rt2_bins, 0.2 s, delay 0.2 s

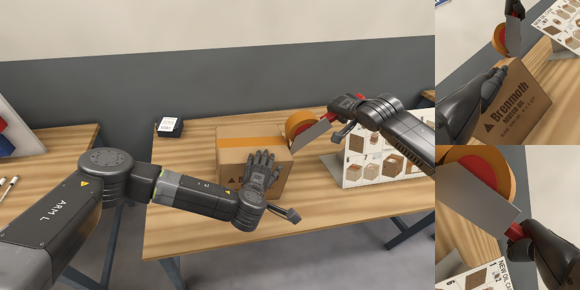R 643 -429 1063, 41 -50 -77, 87 46 17, 0, tips 12 60 107, 21 40 78, 5 40 66, -10 35 62, -21 33 60. L 460 -147 940, 40 -15 -90, -85 31 -43, 30, tips 56 -104 74, 27 -143 97, 4 -154 102, -18 -145 98, -40 -122 86. Base. Head 0 43. Camera 74 -6 1482, 72 0 -69, 0 -100 0

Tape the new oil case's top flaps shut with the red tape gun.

0 127 133 139 111 127 129 255 128 128 128 128 128 128 128 129 129 128 128 130 128 128 128 128 128 128 128 128 128 216 128 128 128 128 128 128 128 128 128 128 128 128 129 128 130 128 128 128 128 128
